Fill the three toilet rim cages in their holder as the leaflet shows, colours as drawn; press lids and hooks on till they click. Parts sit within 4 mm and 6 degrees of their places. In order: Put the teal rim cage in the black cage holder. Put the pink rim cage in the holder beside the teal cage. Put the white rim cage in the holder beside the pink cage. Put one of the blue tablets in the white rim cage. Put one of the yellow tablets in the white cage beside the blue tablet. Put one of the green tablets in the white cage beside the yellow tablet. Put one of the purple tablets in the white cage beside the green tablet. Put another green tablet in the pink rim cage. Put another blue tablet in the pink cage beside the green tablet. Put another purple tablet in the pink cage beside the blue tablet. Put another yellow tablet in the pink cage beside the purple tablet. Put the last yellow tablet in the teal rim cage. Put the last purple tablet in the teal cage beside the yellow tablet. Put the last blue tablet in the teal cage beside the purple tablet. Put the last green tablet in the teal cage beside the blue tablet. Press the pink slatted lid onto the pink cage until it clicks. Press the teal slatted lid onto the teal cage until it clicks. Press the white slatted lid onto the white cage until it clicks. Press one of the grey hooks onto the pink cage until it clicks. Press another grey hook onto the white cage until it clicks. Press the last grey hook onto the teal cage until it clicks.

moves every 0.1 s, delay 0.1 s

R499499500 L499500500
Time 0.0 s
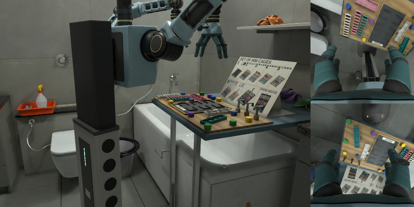C515 R564514523500600500437500578112t519434631i519566631m481566631r481434631e555455446 L532505601500600500563500422112t519566631i519434631m481434631r481566631e459464617

B501503495
B504509482
R498500500 B508517465
L498500502 B512525450
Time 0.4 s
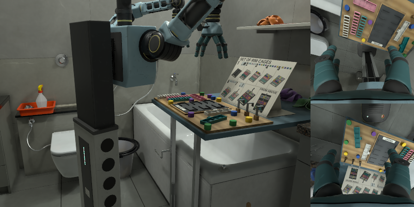C515 R564514521500600500440500580112t519434631i519566631m481566631r481434631e553455446 L535505601500600500560500420112t519566631i519434631m481434631r481566631e461464619

B515530440
B517532436
B516531437
B514528443
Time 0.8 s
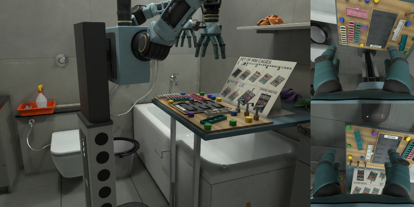C515 R562514518500600500455500590112t519434631i519566631m481566631r481434631e539455445 L549505601500600500545500410112t519566631i519434631m481434631r481566631e478464631

B511522455
B507514471
B503506487
hold
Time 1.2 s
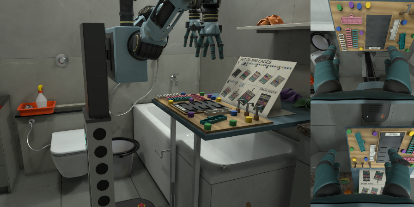C515 R561514515500600500466500594112t519434631i519566631m481566631r481434631e527455446 L557505600500600500534500406112t519566631i519434631m481434631r481566631e492464639

hold
hold
hold
hold
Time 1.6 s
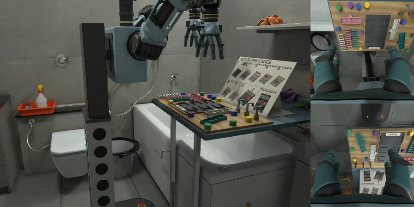C515 R560514514500600500466500594112t519434631i519566631m481566631r481434631e527455446 L557505599500600500533500406112t519566631i519434631m481434631r481566631e493464639

hold
hold
hold
R499499499
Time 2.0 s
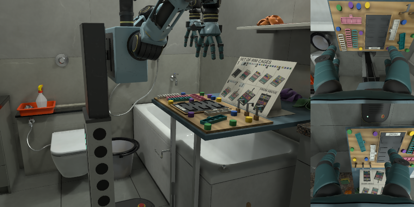C515 R561514514500600500466500594112t519434631i519566631m481566631r481434631e527455446 L557505599500600500534500406112t519566631i519434631m481434631r481566631e493464639

R502499496500498499500
R506498489501496499500e495503492
R511498479502492498500e490506486
R515498469503488497500e486511479
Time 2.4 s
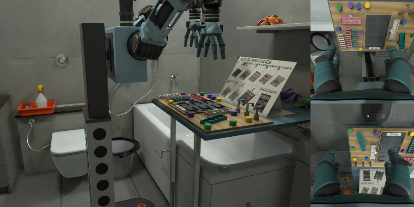C515 R562514513500600500465500594112t519434631i519566631m481566631r481434631e526456445 L557505599500600500534500406112t519566631i519434631m481434631r481566631e493464639

R517500461504483496500e483516473
R518503455505478495500e482523469
R517508452505473495500e481529467
R515516453506467495500e483537467
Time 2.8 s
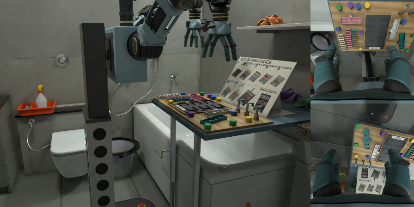C515 R568514499504600508445496583112t519434631i519566631m481566631r481434631e520462435 L557505599500600500533500406112t519566631i519434631m481434631r481566631e493464639

R511524458506460495500e488544470
R508532468507453494500e493550473
R505539481507446493500e501554479
R502544497507439491500e510557486
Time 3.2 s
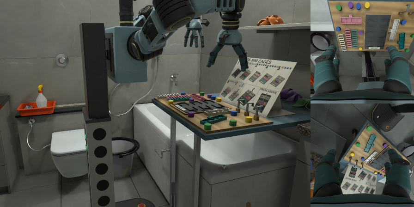C515 R573522485504598519412494547112t519434631i519566631m481566631r481434631e515477424 L557505599500600500533500406112t519566631i519434631m481434631r481566631e493464639

R499546513506432490500e520555494
R497545527505427488500e531552503
R496542538504424486500e537548511
R494536545503422484500e542545518
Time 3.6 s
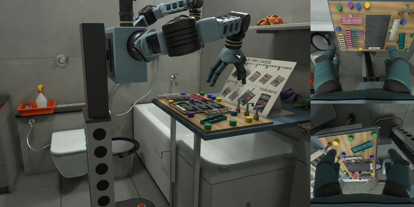C515 R573538490495596527405505468112t519434631i519566631m481566631r481434631e521495421 L557505599500600500533500406112t519566631i519434631m481434631r481566631e493464639

R492530547501422483500e543532524
R491525545499424483500e542512527
R491519540496428484500e539499528
R493515533494434485500e535491528
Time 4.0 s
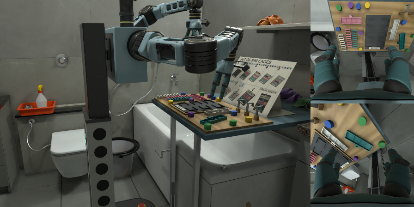C515 R571548503490597523460517410112t519434631i519566631m481566631r481434631e535508428 L557505599500600500534500406112t519566631i519434631m481434631r481566631e493464639

R494512526492441486500e530491527
R496510519492450488500e525488524
R497507513492459491500e520490520
R499504508493469493500e513490515
